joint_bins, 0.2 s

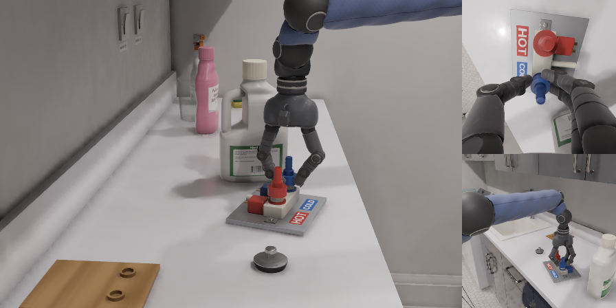R joints 140 43 -135 96 -80 33 133, 764 -415 74, 0 0 -100, 100 -2 0, 21, tips 0 -23 175, 15 13 176, -15 29 177. Torso joints 494. Base. Camera 506 693 469, 31 -90 -29, -94 -33 0

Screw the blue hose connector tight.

128 128 128 128 128 128 128 11 128 128 128 128 129 128 128 128 128 128 128 128 128
